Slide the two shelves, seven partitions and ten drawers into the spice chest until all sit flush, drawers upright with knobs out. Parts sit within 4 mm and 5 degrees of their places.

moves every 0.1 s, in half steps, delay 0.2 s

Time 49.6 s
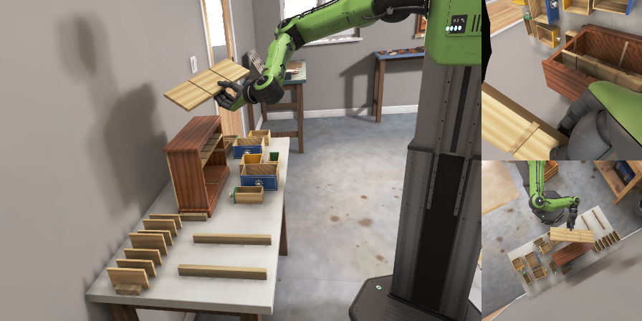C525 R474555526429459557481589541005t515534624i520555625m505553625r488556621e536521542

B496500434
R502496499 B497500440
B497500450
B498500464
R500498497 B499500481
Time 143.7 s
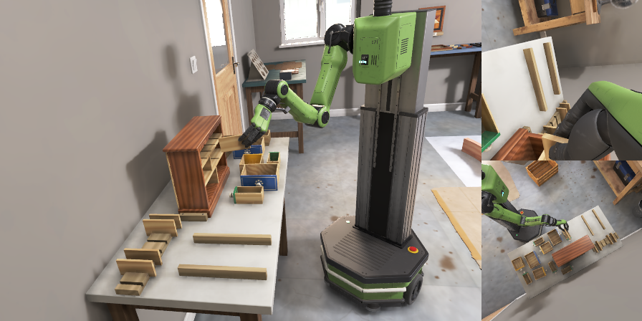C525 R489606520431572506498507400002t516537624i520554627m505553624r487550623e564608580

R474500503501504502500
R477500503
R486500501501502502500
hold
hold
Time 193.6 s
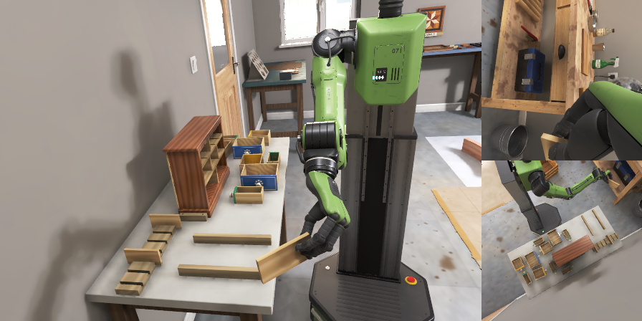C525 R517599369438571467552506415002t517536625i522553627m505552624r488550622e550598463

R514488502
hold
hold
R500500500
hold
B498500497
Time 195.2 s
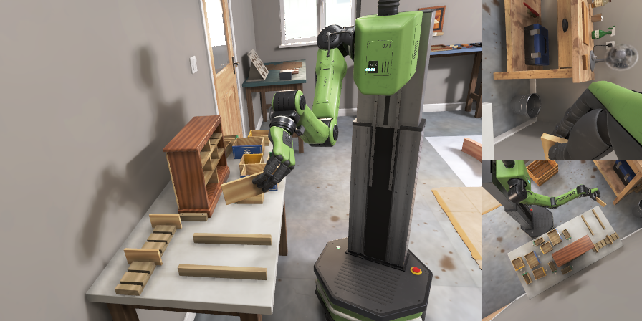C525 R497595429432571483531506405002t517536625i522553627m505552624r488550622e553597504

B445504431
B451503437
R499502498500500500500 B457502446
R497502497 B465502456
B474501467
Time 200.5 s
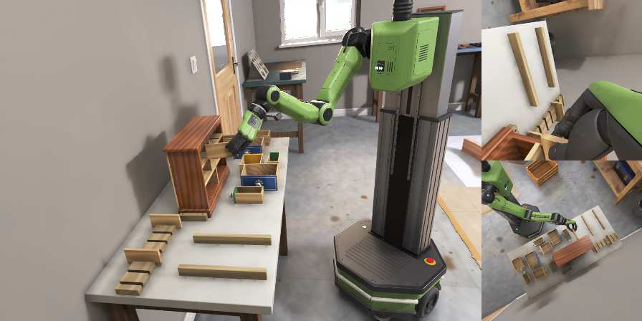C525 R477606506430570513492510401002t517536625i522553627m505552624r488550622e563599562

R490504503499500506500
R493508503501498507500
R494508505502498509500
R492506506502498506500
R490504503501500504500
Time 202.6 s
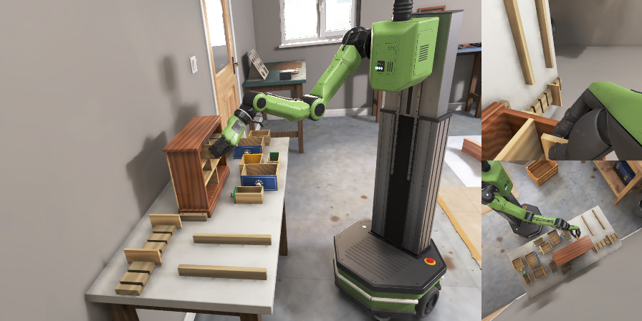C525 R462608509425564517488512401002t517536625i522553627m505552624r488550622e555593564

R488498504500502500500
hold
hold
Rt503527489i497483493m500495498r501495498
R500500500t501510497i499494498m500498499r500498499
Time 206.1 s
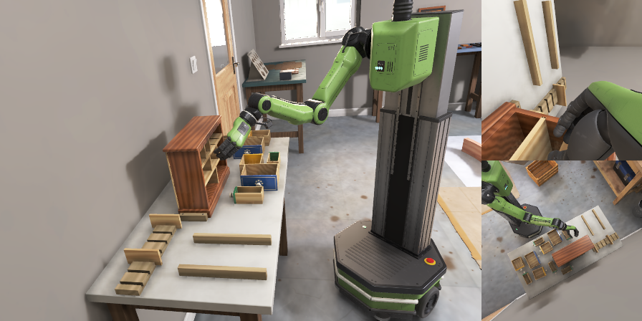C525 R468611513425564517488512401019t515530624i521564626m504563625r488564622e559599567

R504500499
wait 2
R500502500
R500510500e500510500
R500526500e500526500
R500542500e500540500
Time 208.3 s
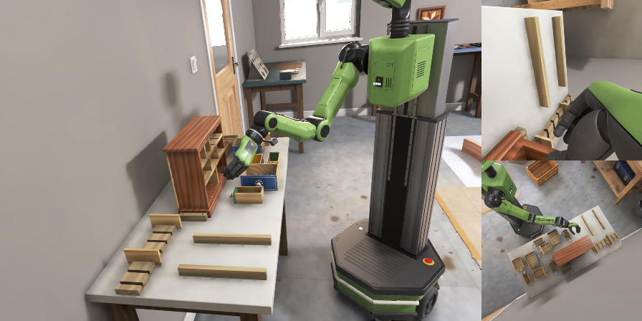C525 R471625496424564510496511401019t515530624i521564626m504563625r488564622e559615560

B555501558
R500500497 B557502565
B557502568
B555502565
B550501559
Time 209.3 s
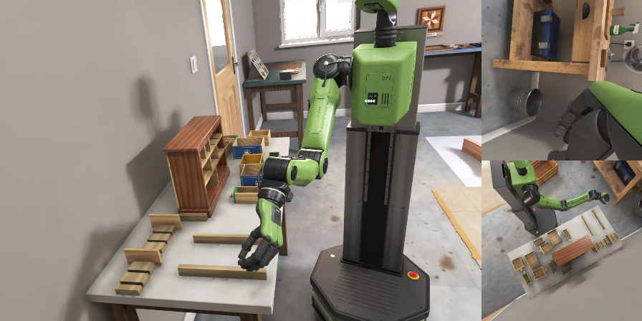C525 R486626390427564478537512408019t515530624i521564626m504563625r488564622e540615485

hold
R501498502
hold
hold
hold
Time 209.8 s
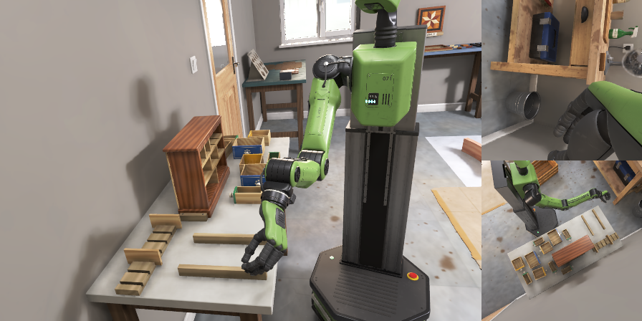C525 R487625388427564477538511408019t515530624i521564626m504563625r488564622e540616481

hold
hold
hold
R485508510500504500500t500498500i500502500m500502500r500502500 B500500500
R463516522499510498500t500497500i500503500m500504500r500503500
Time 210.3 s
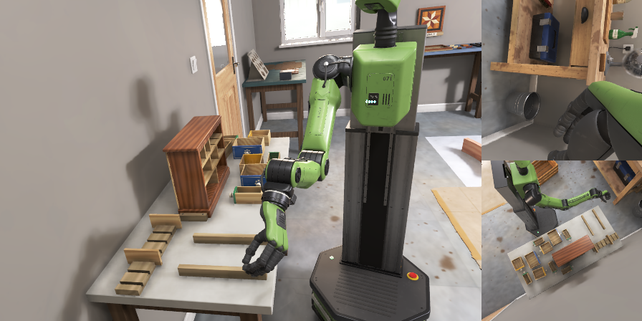C525 R487625388427564477539511408019t515530624i521564626m504563625r488564622e540615481

R445522534497516497500m500503500r500503500
R434526543497520497500
R428530550497522497500
R423530554497524497500
R423526557497524497500
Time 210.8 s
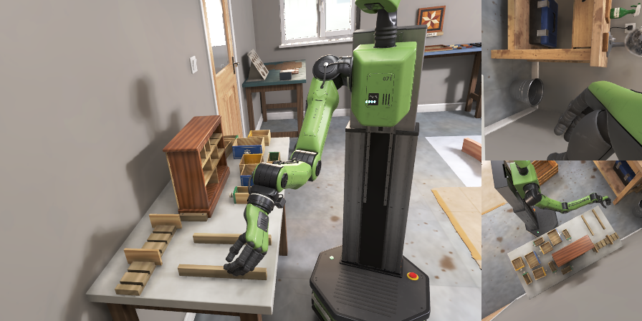C525 R475631396426565486526509404025t515527624i521567626m504567625r488567622e535617486

R422524560496522498500
R425520560496522501500
R425516563496522501500
R426514564494522499500
R427510566493522501500
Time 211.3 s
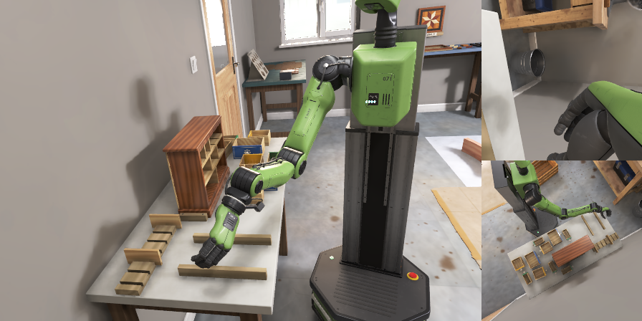C525 R454637413425566500506506400025t515527624i521567626m504567625r488567622e524619496

R430508564494520502500
R435510557496516501500
R446514541497512503500
R456520525498508501500
R469520512
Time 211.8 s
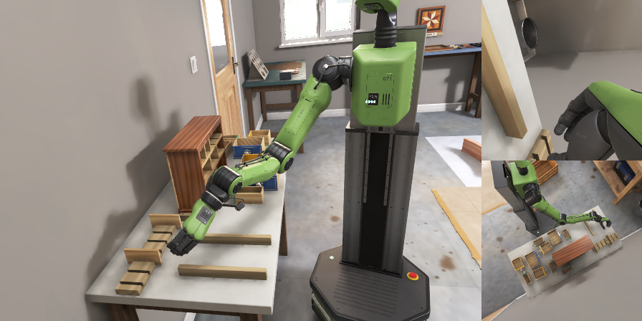C525 R436640429426566510487500401025t515527624i521567626m504567625r488567622e515618507

R478514505500502503500
R488508502
hold
hold
hold
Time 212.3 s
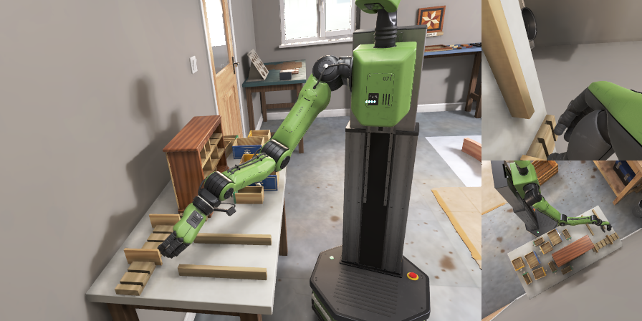C525 R430644432425565511485499401025t515527624i521567626m504567625r488567622e512616508

R490512503
R475522507501502502500
R469526507
R471524505
R474522506501502502500
R474522506
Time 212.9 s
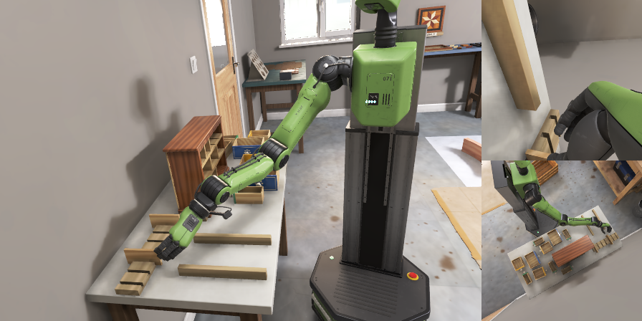C525 R425648433425565512484500401025t515527624i521567626m504567625r488567622e511614506

R477520503
R480518503
R481516502
R483512504500500500500
R491508502
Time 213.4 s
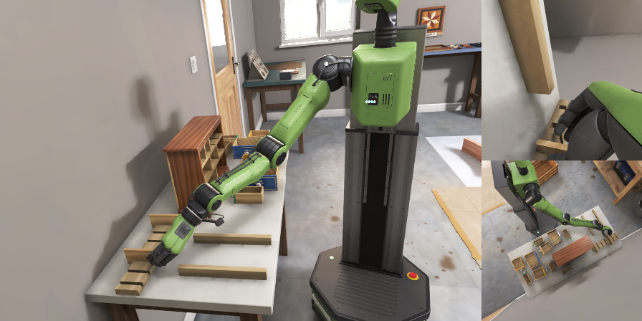C525 R419654434424564514483500402025t515527624i521567626m504567625r488567622e509609502

R497502500500500500500
hold
hold
Rt500505500i500495500m500496500r500496500
Rt500506500i500494500m500495500r500495500
Rt500506500i500493500m500495500r500495500
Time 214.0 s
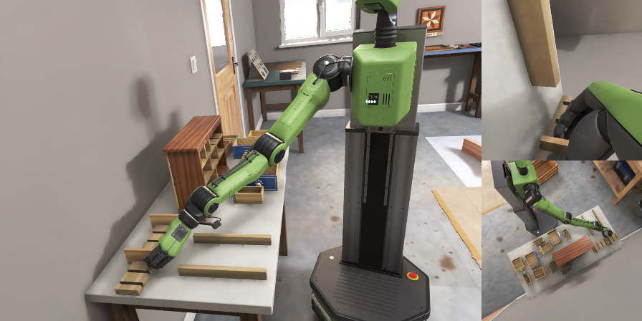C525 R416656435424564514482500402025t515527624i521566626m504567625r488567622e508606500

Rt500505500i500493500m500495500r500495500
Rt500505500i500493500m500495500r500495500
Rt500505500i500493499m500495500r500495500
Rt500500499i500493499m500495500r500495500
Ri500498500m500495500r500495500
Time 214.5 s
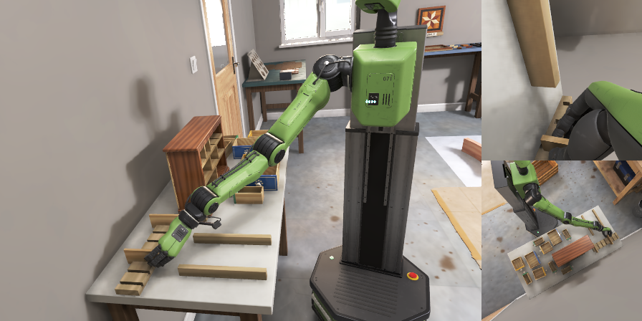C525 R416656435424564514482500402009t515534625i521558626m504559625r488560622e508606500

Rt500499500m500494500r500495500
Rt501509498i500495498m500499499r500493500
Rt502523492i499489495m500497497
Rt504534485i498482491m501495495
Rt502527488i498485493m501495497r501495497
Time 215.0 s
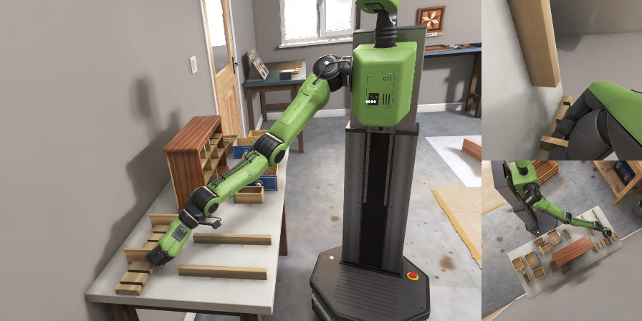C525 R416656435424564514482500402005t515533625i521554626m504553626r488552622e508606500

Rt502524490i498486494m500496498r501493497
Rm500497499
R498500501t503527488i499484493m500496498
Rt503530486i497482492m501495498r502493496
Rt505532485
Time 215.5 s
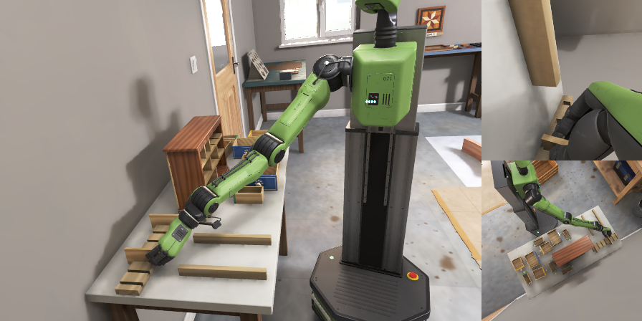C525 R416656435424564514482501402003t516535624i522553626m504553624r487551623e508606500

Rt504531485i498481491
Rt503532485r501493497
Rt502532485
hold
Rt502532485m500495497
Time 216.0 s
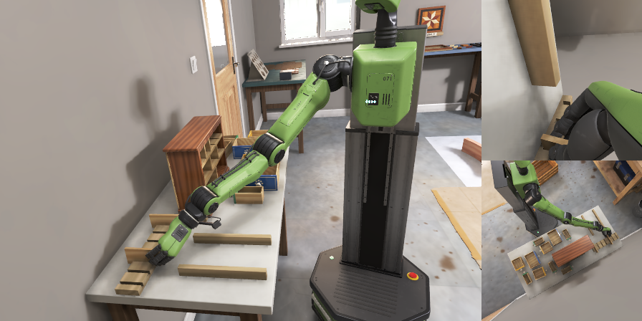C525 R416656435424564514482501402002t516536624i522553626m505553624r488551622e508606500

hold
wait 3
R498494501
R498482501e500482500
R497464500e499462498
R500448500e498458501
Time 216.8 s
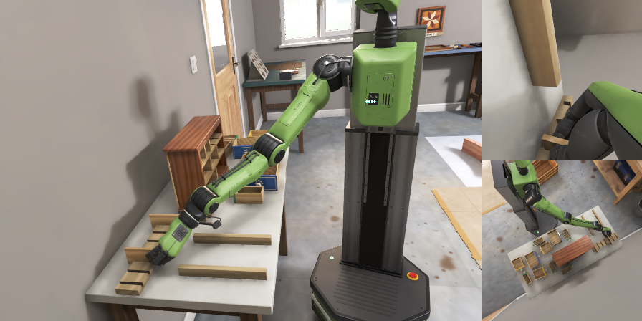C525 R416656435424564514482501402002t515536624i520553626m505553624r487551622e508607500

R501448502e501462504
R500458503e500460503
R498472501e500458497
Re500476497
hold
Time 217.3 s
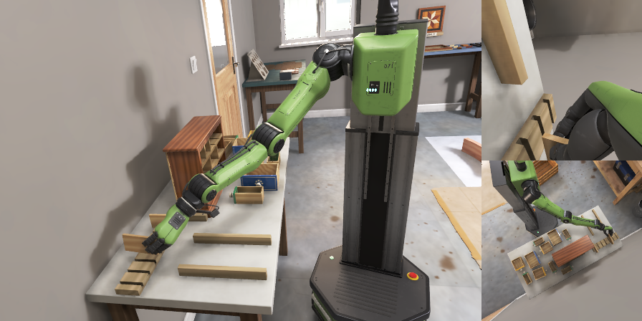C525 R416644435424564514482500402002t516536624i520554626m505553624r487550622e508596500

hold
R500498500
hold
R503498497
R516494482502496499500
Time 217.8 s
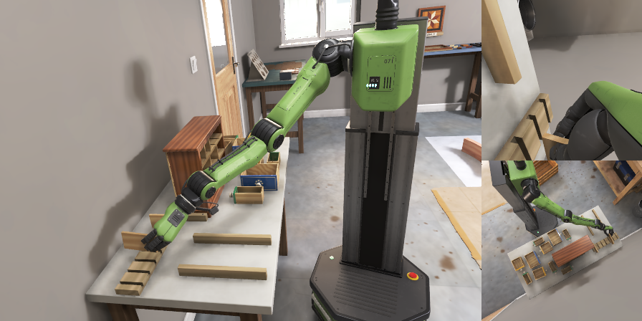C525 R416643435424564514482501402002t516536624i520554626m505553624r487550622e508593500

R532492464502494499500
R550488447503490497500
R564484436505486496500
R576478426503484495500
R582474424503484495500
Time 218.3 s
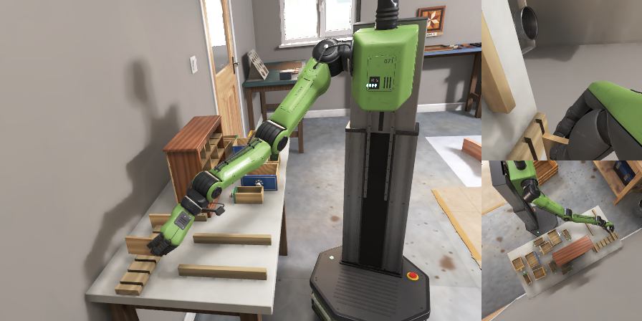C525 R424641426425565510488502401002t516536624i520554626m505553624r487550622e510595498

R586472426503482495500
R589468429505482496500
R593466433505482496500
R594462438503482495500
R596460441502482496500
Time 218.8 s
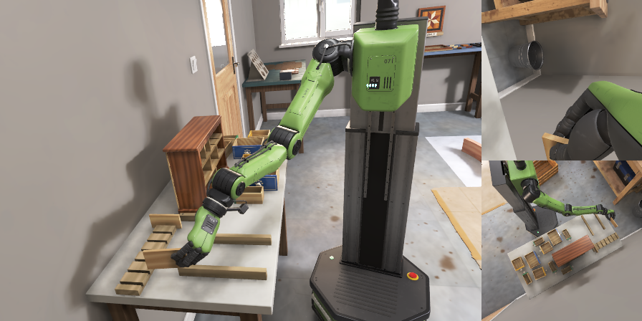C525 R447634406427568501505507400002t516537624i520554626m505553624r487550622e519597490

R597456445502480496500
R599454451503480497500
R599450457502480496500
R601448463502480496500
R602446467502478496500
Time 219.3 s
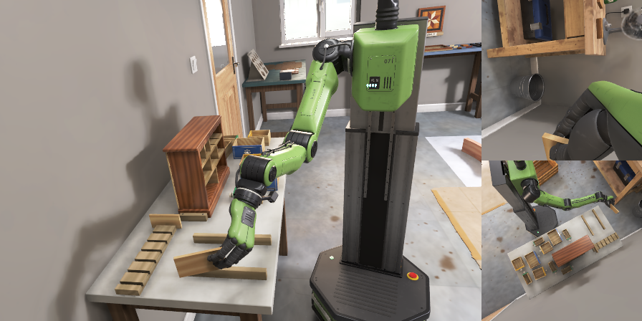C525 R473622390430571489523508403002t516537624i520554626m505553624r487550622e531598482

R601444473500478497500
R598444478500478497500
R591446486500480497500
R582448490500482497500
R570458495500484497500
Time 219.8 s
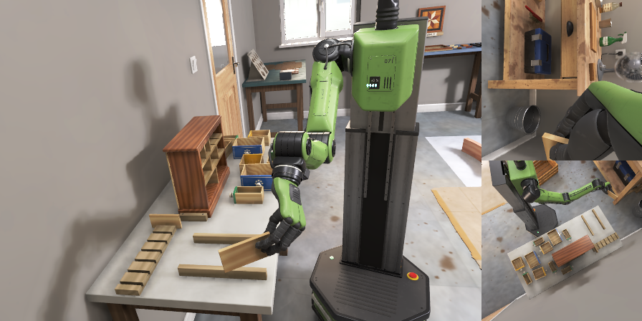C525 R500607382435573477542508410002t516537624i520554626m505553624r487550622e543598475

R557464498499486498500
R543472499500490500500
R528482500500492500500
R516490500
hold
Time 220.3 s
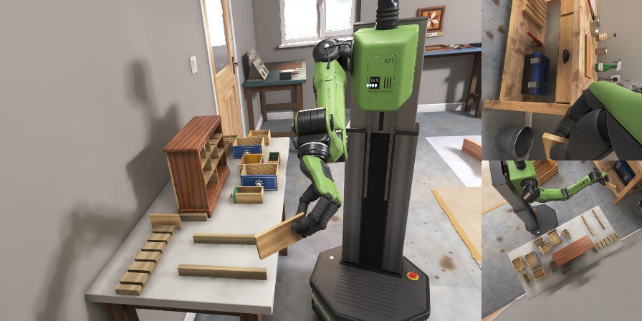C525 R516597381440573468554508416002t516537624i520554626m505553624r487550622e552597471

hold
hold
B495500506
B484500520
B469499538
R507494505500500500500 B458498553
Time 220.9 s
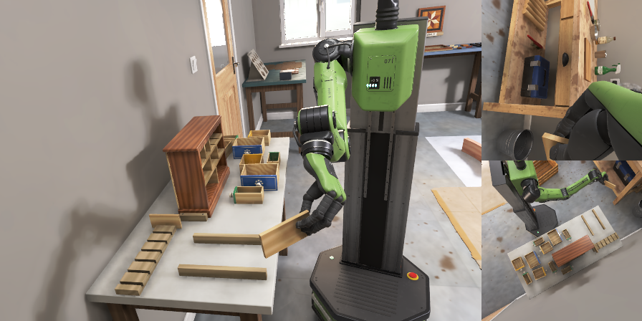C525 R518597381440573467555508417002t516537624i520554626m505553624r487550622e554596471

B454498558
R503496503 B456498554
B464498544
B478499528
R496504495 B491500507
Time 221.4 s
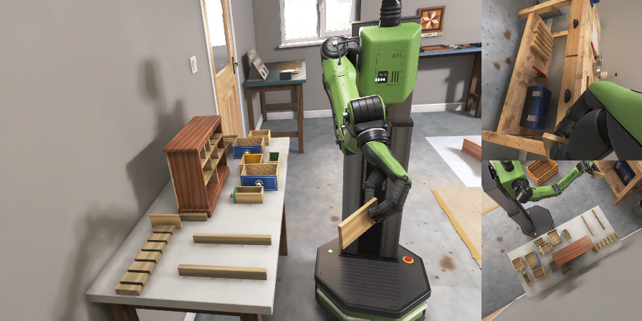C525 R556596386447573457569508428002t516537624i520554626m505553624r487550622e574596481

R495506494 B495500491
B490500479
B483500468
R502492512 B476501458
B470501448
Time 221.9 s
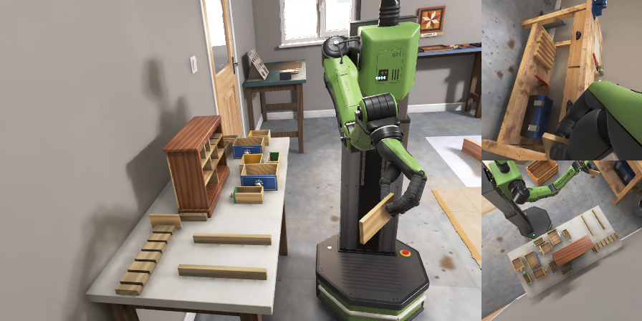C525 R560598391448574457571508430002t516537624i520554626m505553624r487550622e577596488

B465502441
R498500501 B461502433
B458503427
B455503423
R501498502 B454503422
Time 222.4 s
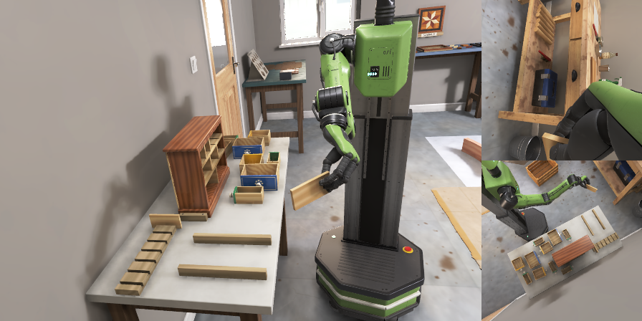C525 R533597423440574468555508417002t516537624i520554626m505553624r487550622e569596514

R502498499500500500500 B454503422
B454503421
R500500500 B456503424
B459503429
B462503436
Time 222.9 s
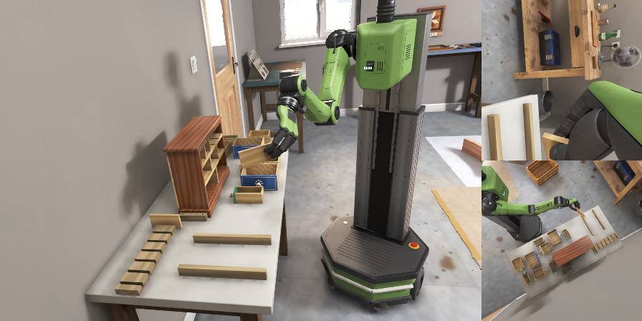C525 R507597478434574486528508404002t516537624i520554626m505553624r487550622e567596554

B466502444
B472502453
R499500496 B478501462
R497502497 B484501473
B490501485
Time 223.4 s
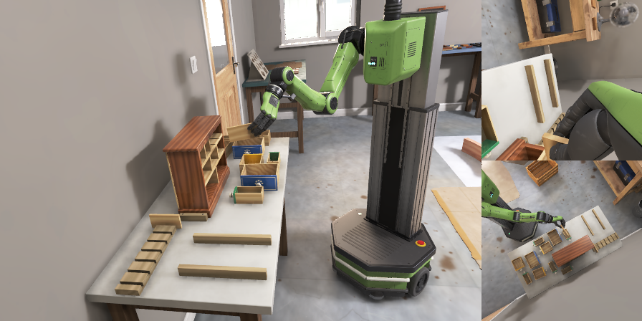C525 R498597525432574502506508400002t516537624i520554626m505553624r487550622e574596585

R499502496
hold
hold
hold
hold
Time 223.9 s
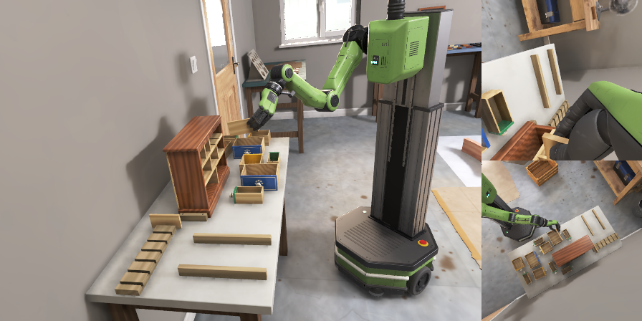C525 R498597536433574505501508400002t516537624i520554626m505553624r487550622e577596592

hold
hold
hold
R500506500e500506500
R500518500e500520500
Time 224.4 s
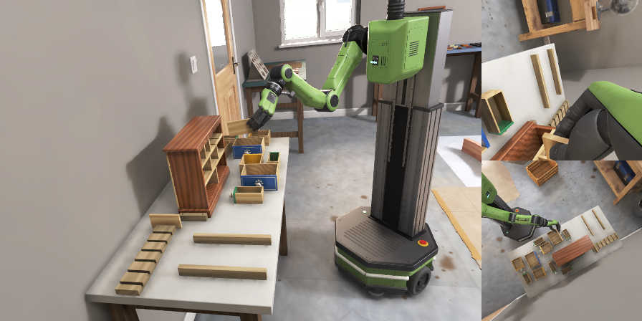C525 R497597536433574505501508400002t516537624i520554626m505553624r487550622e576596592

R500530500e500530500
R500530500e500530500
R500518500e500518500
hold
hold
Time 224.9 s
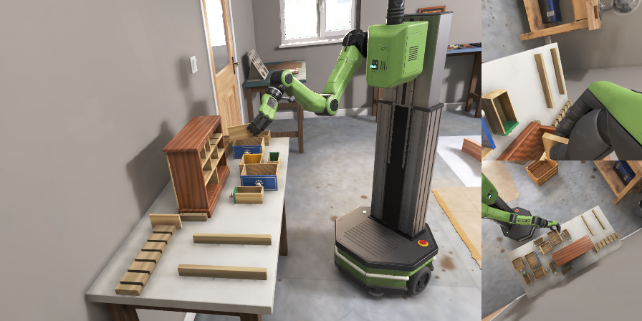C525 R497602536433574505500508400002t516537624i520554626m505553624r487550622e576601592

hold
hold
R487506500
R474510500501504502500
R470512501501504502500
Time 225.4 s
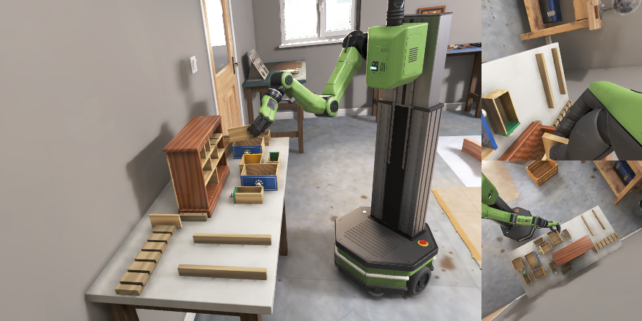C525 R497603536433574506500508400002t516537624i520554626m505553624r487550622e576602592

R477510500
R487504500501502502500
hold
hold
R500500500500500500500
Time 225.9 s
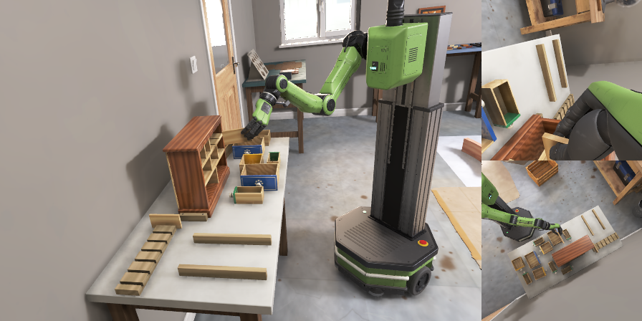C525 R491605536432573508498509400002t516537624i520554626m505553624r487550622e573600593

hold
R492500499
R483500501503500500500
R478502502504500502500
R478502502504500502500
R480502501503502500500
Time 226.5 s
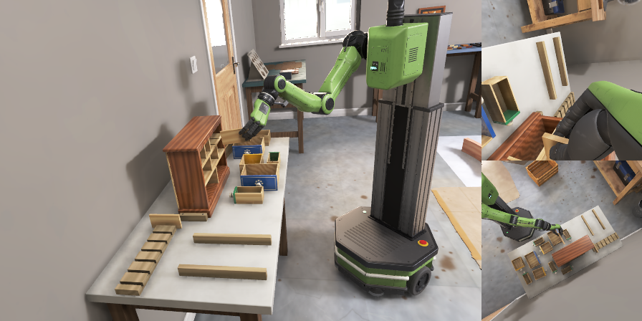C525 R489605536432573510497511401002t516537624i520554626m505553624r487550622e572599593

R480500501503502500500
R488502502
R496500501
hold
hold
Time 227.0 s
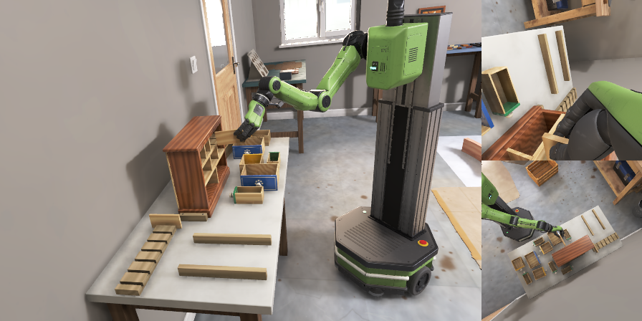C525 R484606537432572512496513401002t516537624i520554626m505553624r487550622e569596593

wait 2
R497500500
R494502499
R492500499
R490498500500502500500
R488496502
R490500500
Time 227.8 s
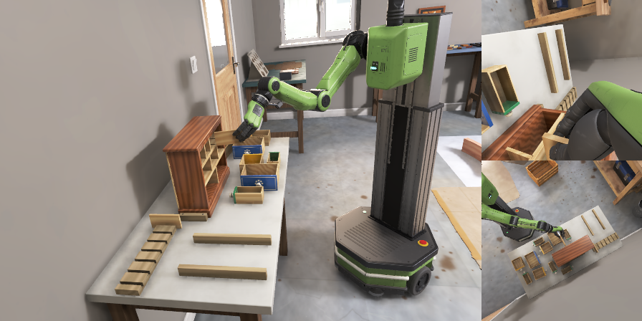C525 R483606536432572512496513401002t516537624i520554626m505553624r487550622e568595593

R490502500500500503500
R491504502499500506500
R493506503501498507500
R493506503501496507500
R491506505502498506500
